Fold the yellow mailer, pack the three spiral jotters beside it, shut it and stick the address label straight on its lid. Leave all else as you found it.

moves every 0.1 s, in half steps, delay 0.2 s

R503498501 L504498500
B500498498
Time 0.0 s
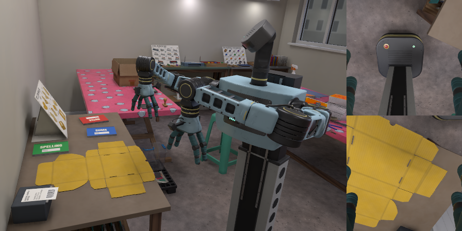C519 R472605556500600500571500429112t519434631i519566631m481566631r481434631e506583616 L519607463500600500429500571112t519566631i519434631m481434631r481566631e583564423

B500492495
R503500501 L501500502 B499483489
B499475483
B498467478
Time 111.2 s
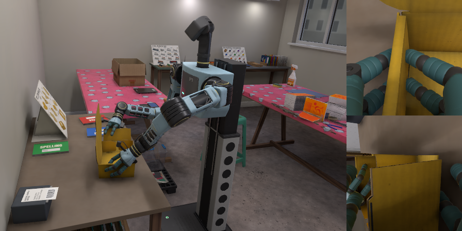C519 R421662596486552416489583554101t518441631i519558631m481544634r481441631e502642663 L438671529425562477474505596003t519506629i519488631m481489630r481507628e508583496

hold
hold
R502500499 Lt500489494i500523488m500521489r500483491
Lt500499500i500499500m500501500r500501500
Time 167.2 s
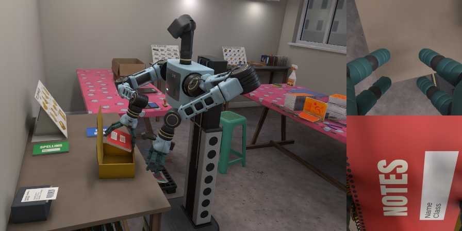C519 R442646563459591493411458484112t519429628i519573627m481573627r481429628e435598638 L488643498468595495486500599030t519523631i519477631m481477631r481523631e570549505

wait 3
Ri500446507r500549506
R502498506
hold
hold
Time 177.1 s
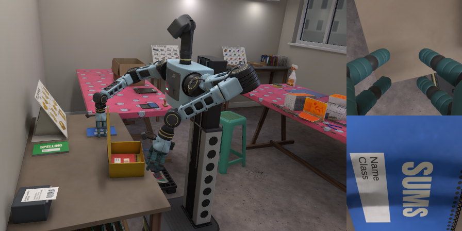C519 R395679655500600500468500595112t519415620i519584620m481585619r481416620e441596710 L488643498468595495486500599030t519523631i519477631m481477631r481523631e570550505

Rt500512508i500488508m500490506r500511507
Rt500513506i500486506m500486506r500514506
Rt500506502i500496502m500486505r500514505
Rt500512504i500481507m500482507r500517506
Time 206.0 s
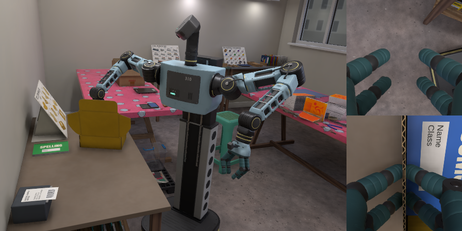C519 R402666638510599500498501400000t519494630i519506630m481506631r481494630e433569690 L567643492476595478432500573030t519523631i519477631m481477631r481523631e631550545

R547498437500530500500
R548498435498530501500
R547498433498532501500
R547498433500532500500
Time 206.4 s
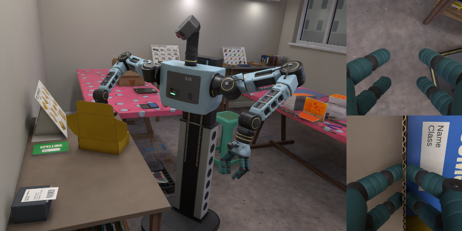C519 R409666628510599499480501402000t519494630i519507630m481506631r481494630e430571688 L567643492476595478432500573030t519523631i519477631m481477631r481523631e631550545

R547498433500532500500
R548500430499532498500
R548500430497532499500
R548498428498532501500t500523486
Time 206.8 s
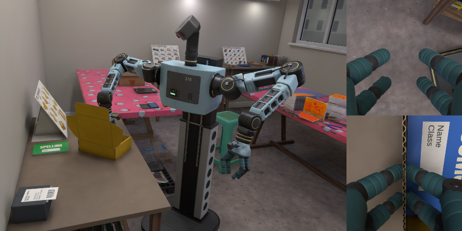C519 R417666616509600497462501408000t519494630i519507630m481506631r481494630e424573683 L567643492476595478432500573030t519523631i519477631m481477631r481523631e631550545

R548498428500532500500
R547498426500532500500
R546498425500530500500
R546498425498530501500
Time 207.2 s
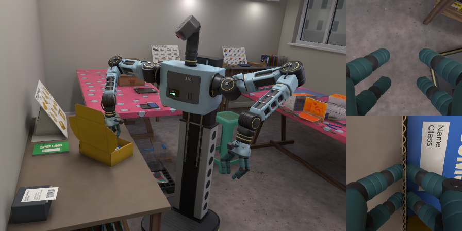C519 R425666604508600495445500416000t519494630i519506630m481506631r481494630e417576674 L567643492476595478432500573030t519523631i519477631m481477631r481523631e631550545

R546498425498532501500
R546498425497532499500
R545498423497532499500e471518408
R545498421500532500500
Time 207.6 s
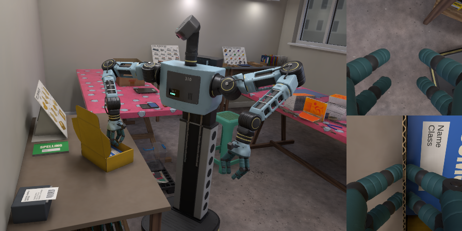C519 R433666591507600493431500428000t519494630i519507630m481506631r481494630e410580662 L567643492476595478432500573030t519523631i519477631m481477631r481523631e631550545

R545498421500532500500
R544498419500532500500
R544498419498530501500
R540498425498528501500
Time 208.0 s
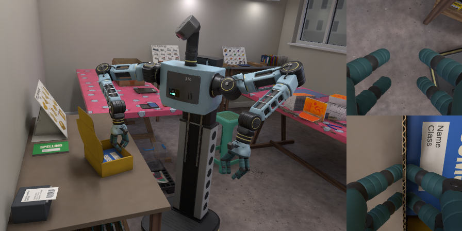C519 R440666577506600492418500442000t519494630i519506630m481506631r481494630e405584645 L567643492476595478432500573030t519523631i519477631m481477631r481523631e631550545

R533498436498524501500
R525498452498518501500
R517498466497512499500
R510498481497508499500
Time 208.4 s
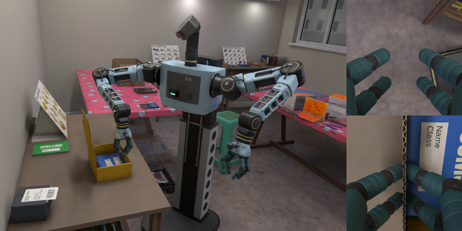C519 R447666564504600491410500457000t519494630i519507630m481506631r481494630e405587630 L568643492476595478432500573030t519523631i519477631m481477631r481523631e631550545

R505498492
hold
R501498502500500500500
R501498502
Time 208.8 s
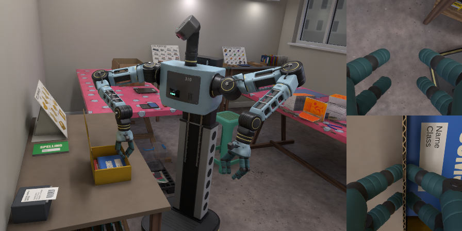C519 R449666560504599490407500463000t519494630i519506630m481506631r481494630e406589625 L568643492476595478432500573030t519523631i519477631m481477631r481523631e631550545

hold
Rt500512494i500481489m500480488r500519489
Rt500500501i500501500m500501500r500501500
Rt500498500i500502500m500502500r500498500
Rt500496500i500504500m500504500r500496500
Rt500489499i500510499m500511499r500490499
Rt500485500i500514500m500515499r500485500
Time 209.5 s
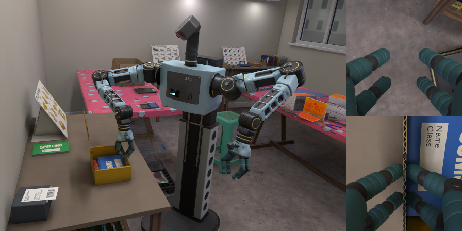C519 R449666559504599490407500463001t519492631i519509631m481509632r481492631e406588625 L568643492476595478432500573030t519523631i519477631m481477631r481523631e631550545

Rt500489500i500510500m500511499r500489500
Rt500495500m500505500
Rr500499500
hold
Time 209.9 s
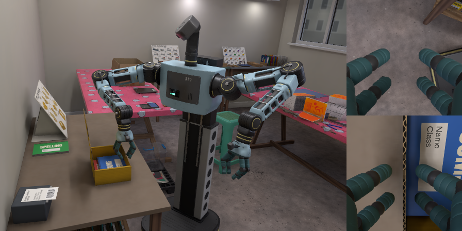C519 R449666559504599490407500463026t519479631i519521631m481521631r481479631e406588625 L568643492476595478432500573030t519523631i519477631m481477631r481523631e631550545

R499490503t500496500i500504500m500504500r500496500e499492498
R500476504e497486503
R498454507t500493500i500507500m500508500r500492500e495474508
R497432508
R484420525t500492500i500508500m500508500r500492500
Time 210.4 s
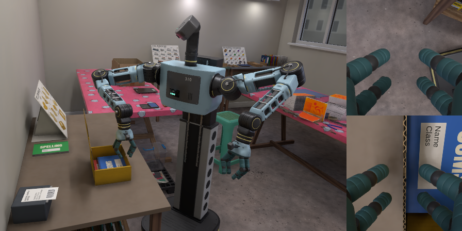C519 R449664560504599490407500463032t519475631i519524631m481524631r481476631e405587625 L568643492476595478432500573030t519523631i519477631m481477631r481523631e631550545

R463420555
R440432585502504499500t500492500i500509500m500508500r500492500
R424454604502510499500
R417474613504524499500t500492500i500509500m500509500r500491500
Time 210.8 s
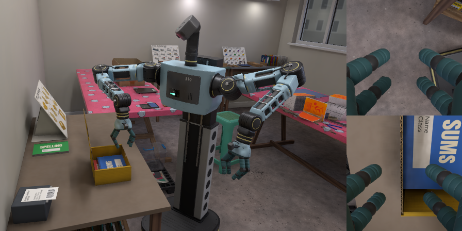C519 R445651565504599490407500463047t519468631i519531631m481532631r481468631e404582632 L568643492476595478432500573030t519523631i519477631m481477631r481523631e631550545

R413490614504542499500
R414498616506556500500t500492500i500509500m500509500r500491500
R414504616506564500500
R411504615506566500500t500492500i500509500m500509500r500491500e574484615
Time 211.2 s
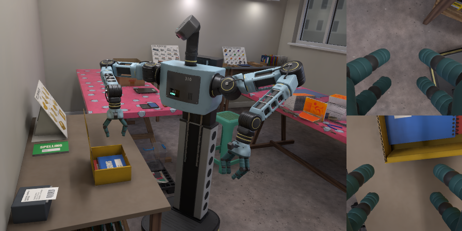C519 R431647583503599490402501478064t519460631i519540631m481540631r481460631e408578658 L567643492476595478432500573030t519523631i519477631m481477631r481523631e631550545

R403504612506566500500i500506500m500506500r500494500e574488598
R394504598508566499500t500492500i500508500m500509500r500491500e559492572
R382502577506566498500m500506500r500494500e536498538
R370502552506566498500t500492500i500509500m500509500r500491500e506502504
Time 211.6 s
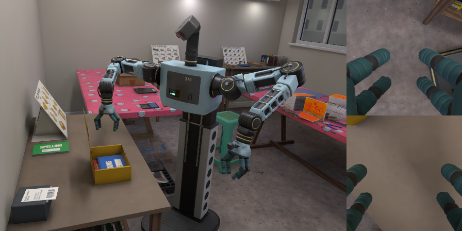C519 R416647602501600492401502516080t519452631i519548631m481548631r481452631e420575678 L568643492476595478432500573030t519523631i519477631m481477631r481523631e631550545

R361502523506566500500m500506500r500494500e478506476
R360502493506564500500t500492500i500509500m500508500r500492500
R366500463506564500500i500506500m500506500r500494500
R374500439507566502500t500492500i500508500m500508500r500492500
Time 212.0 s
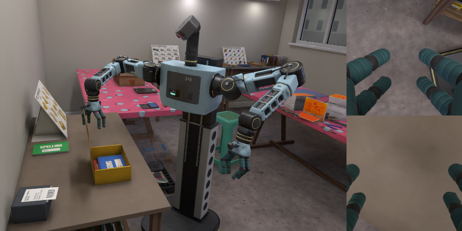C519 R394648610501600495414503552097t519443631i519557631m481556631r481444631e423575682 L568643492476595478432500573030t519523631i519477631m481477631r481523631e631550545

R379498424505566502500
R381504419505564502500t499492498i500508498m500508498r500492498
R381510423505560502500
R388522438503548503500t500492496i500508496m500508496r500492496e460508374
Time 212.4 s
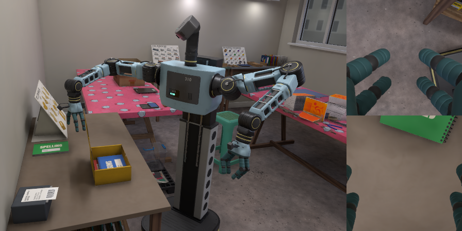C519 R372648600501600498440502580112t519435631i519565631m481565631r481435631e412577667 L567643492476595478432500573030t519523631i519477631m481477631r481523631e631550545

R402532462501530504500t500495497e473512390
R421536485t500492495i500508495m500509495r500491495
R443536502i500506496
R465528509
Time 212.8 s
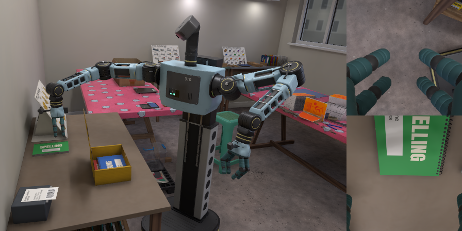C519 R354652590502600500462501592112t519427627i519572628m481572628r481428628e405579646 L567643492476595478432500573030t519523631i519477631m481477631r481523631e631550545

Rm500502498r500498498
hold
hold
hold
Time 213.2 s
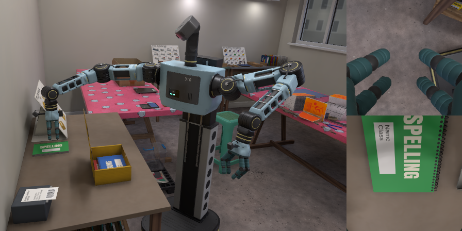C519 R348656591501600500463500593112t518422624i519577624m481578624r481423624e404581639 L567643492476595478432500573030t519523631i519477631m481477631r481523631e631550545

hold
R496528500t500493495i500507495m500507495r500493495
R490558497
R490580495500502500500t500494496
R490584495
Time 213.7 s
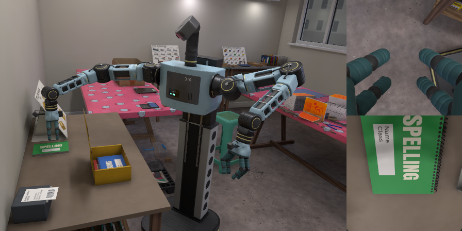C519 R348657591500600500463500593112t518421623i519578623m481578623r481422623e404581638 L567643492476595478432500573030t519523631i519477631m481477631r481523631e631550545

R493578498
R498568501
R499552503
R501536502
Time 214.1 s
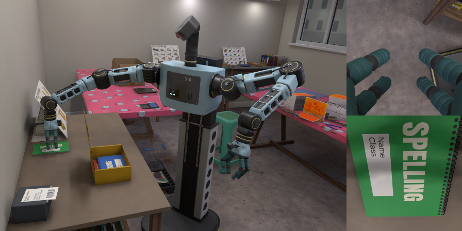C519 R346671590501600500463500593112t518416620i519583620m481582621r481418621e405589630 L567643492476595478432500573030t519523631i519477631m481477631r481523631e631550545

R501520502
hold
hold
Rt500506504i500493505m500493505r500507505
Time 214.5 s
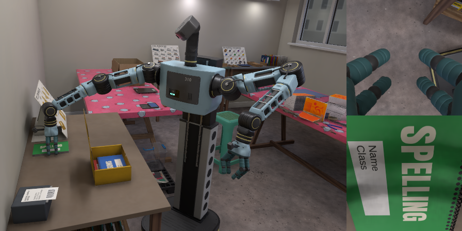C519 R346679590500600500463500593112t518416620i519583620m481582621r481418621e407594625 L567643492476595478432500573030t519523631i519477631m481477631r481523631e631550545

Rt500512508i500487508m500487508r500513508
Rt500512508
Rt500512508i500487508m500488508r500512508
Rt500514506i500488506m500501500r500507504
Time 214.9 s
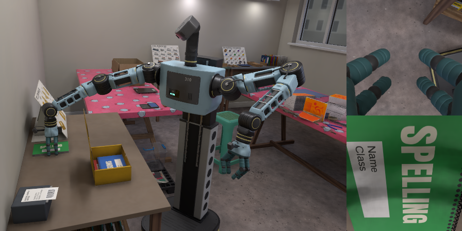C519 R346679590500600500463500593112t518420623i519579623m481578624r481422624e407594625 L567643492476595478432500573030t519523631i519477631m481477631r481523631e631550545

Rt500507502i500492503m500492503r500508503
Rt500517505i500474508m500472508r500526507
Rt500528507i500453508m500452508r500544507
Rt500532507i500448507m500448507r500549506
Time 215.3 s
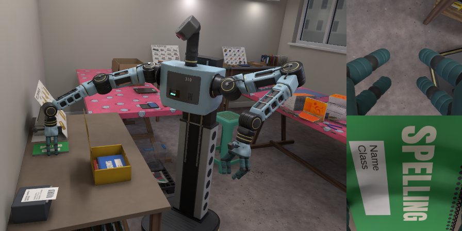C519 R346678590500600500463500593112t518427628i519575626m481576626r481427627e407594625 L568643492476595478432500573030t519523631i519477631m481477631r481523631e631550545

Rr500548506
hold
Rt500531507
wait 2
R501492504 L475496503498502501500
R501472504 L447496507499504503500
R503444501 L409494513497508503500
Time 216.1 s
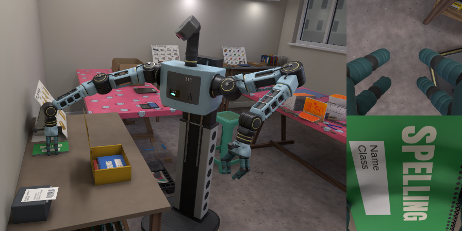C519 R346678590500600500463500593112t518429627i519573627m481573627r481429628e407593625 L568643492476595478432500573030t519523631i519477631m481477631r481523631e631550545

R508416499 L380494518498512505500
R517402500 L364494524496514506500
R525400503e492446557 L358494526497514508500
R540408510 L358494531495512508500
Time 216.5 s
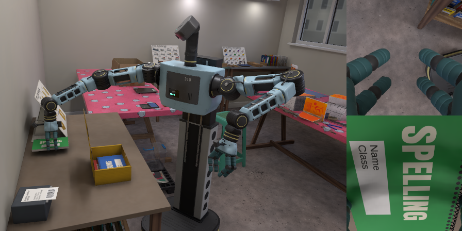C519 R346669590500600500463500593112t518429628i519573627m481573627r481429628e405589631 L551642494474594478436500577030t519523631i519477631m481477631r481523631e630557538

R555420520 L358494537495512508500
R571438529 L358494543495514508500e400658435
R582452535499498498500 L359496552495514508500e378638444
R590466539501488497500i500448506m500448506r500546506 L360498560495514508500
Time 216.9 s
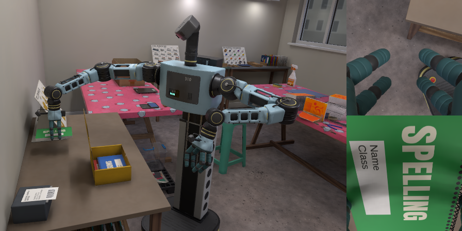C519 R353654591499600500463500593112t518429628i519573627m481573627r481429628e405580643 L527641499469592479442499582030t519523631i519477631m481477631r481523631e622583524

R591474542501476497500 L362498565495514508500
R591482547501454497500 L367500572497514508500
R586488553501436497500 L370500575496514506500
R581492561500422496500 L374502578496514506500
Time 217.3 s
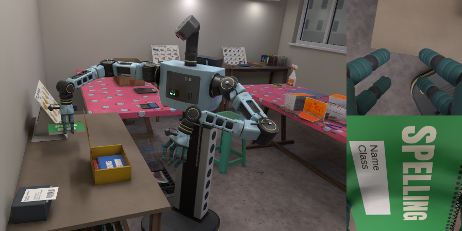C519 R367649598499600500455499590112t518429627i519573627m481573627r481429628e408577659 L503641508463591479449499586030t519523631i519477631m481477631r481523631e601605515

R576494570500418496500 L375502582495516508500
R574494570501416497500 L375504582495516508500
R577496567499416498500e555494571 L378506583497516508500
R583496554499416498500e553496561 L377508581497514508500
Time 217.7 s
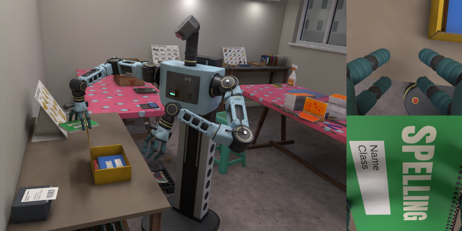C519 R380648608499600500422499562112t518429627i519573627m481573627r481429628e415576672 L481641521459589480456500590030t519523631i519477631m481477631r481523631e577614513

R588498541501416497500e550496552 L376510579498512507500
R592498529501416497500e544496541 L377520575
R593498518501418497500e539494534 L380532572500504504500
R585498508501426497500e528494523 L395540561e405482543
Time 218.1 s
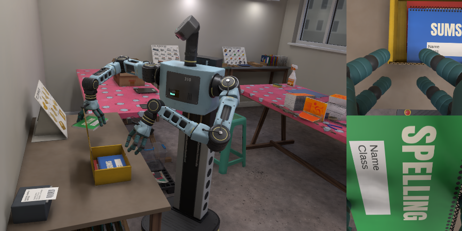C519 R394647617499600500402499518112t518429627i519573627m481573627r481429628e425575684 L459643535455587481463500593030t519523631i519477631m481477631r481523631e555617518

R574498502501436497500e519494516 L413542552e422472530
R557498498499450498500 L437536537e443468518
R544498496499464498500 L455528523e461478515
R527498498 L477518513
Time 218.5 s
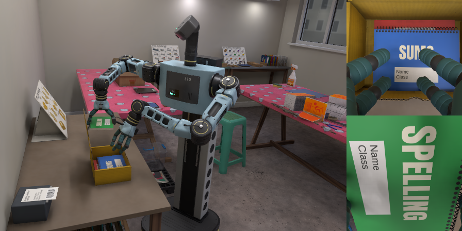C519 R407648618500600500403500476112t518429627i519573627m481573627r481429628e431574688 L441649545455587481463501593030t519523631i519477631m481477631r481523631e537615525

L491508505
R506498500500498500500
hold
hold
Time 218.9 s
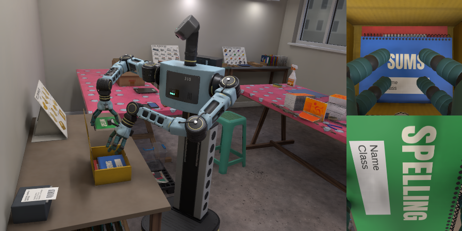C519 R411648618500600500407500464112t518429627i519573627m481573627r481429628e432573689 L436652547454587482464500593030t519523631i519477631m481477631r481523631e532612527

hold
Rt500530507m500447506r500545506
R503496501
R504496500 L506500498
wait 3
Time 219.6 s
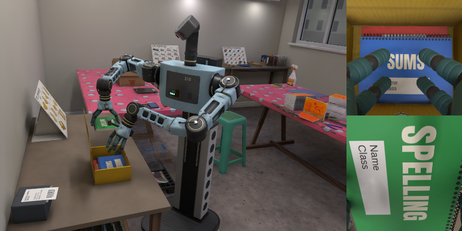C519 R411647618500600500407500464112t518429627i519573627m481573627r481429628e432573689 L436652547453587482464500593030t519523631i519477631m481477631r481523631e532612527

hold
L501530504
L501558504
L501572504e502514510
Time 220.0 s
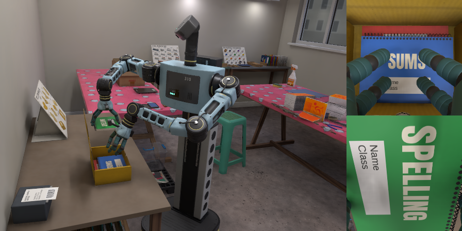C519 R411647618500600500407500464112t518429627i519573627m481573627r481429628e432573689 L437653547453587482464500593030t519523631i519477631m481477631r481523631e533612527

L503566503e499504503
L503552501e498500501
L503538501
L503526501
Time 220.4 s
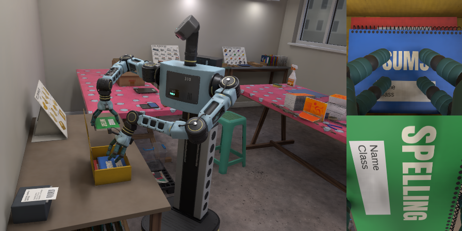C519 R411647618500600500407500464112t518429627i519573627m481573627r481429628e432573689 L436664548454587482464500593030t519523631i519477631m481477631r481523631e533614528

L503518501
L499510498
L496510495
Ri500447506m500446506r500544506 L489510494
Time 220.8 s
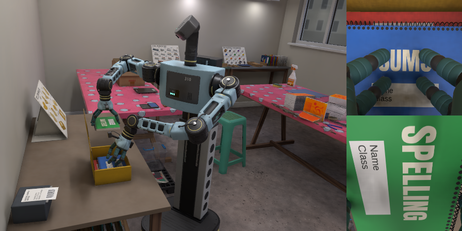C519 R412647618500600500407500464112t518429627i519573627m481573627r481429628e432573689 L436668548453586482464500593030t519523631i519477631m481477631r481522631e533614529

L484510491r500501501
L479508489m500500501
L479508489r500502501
L484508491r500503501
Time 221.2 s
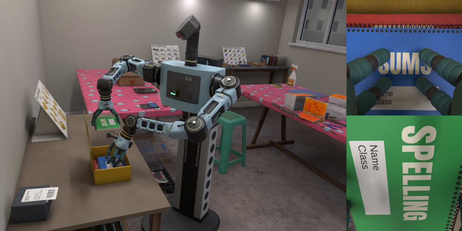C519 R412647618500600500407500464112t518429627i519573627m481573627r481429628e432573689 L435668547454587482464500593030t519523631i519477631m481477630r481521630e532614529

L489508494m500499502
L493508494r500504502
Lm500498502
Lm500497502r500504502
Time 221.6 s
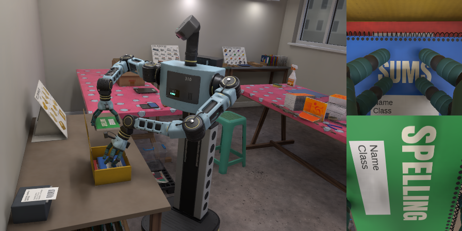C519 R412647618500600500407500464112t518429627i519573627m481573627r481429628e432573689 L432668546454587482464500593030t519523631i519477631m481479630r481521630e530613531

Lr500504502
Lm500496502r500505502
hold
L499504496497500508500m500495501
L497494497491500521500m500495501r500505501e513496484
L492488495486500531500e516490475
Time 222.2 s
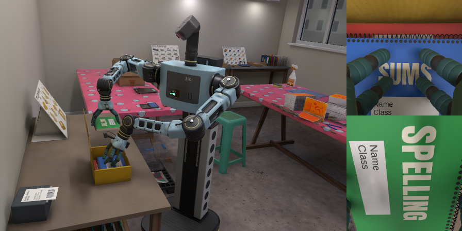C519 R412647618500600500407500464112t518429627i519573627m481573627r481429628e432573689 L432668546454587482464500593030t519523631i519477631m481479631r481522631e529613531

L485486493486500537500e514486475
L483488494485500540500m500501499r500500499e507480478
L479490502486500542500m500502499r500497499e478440476
L478498509485502540500e429364488
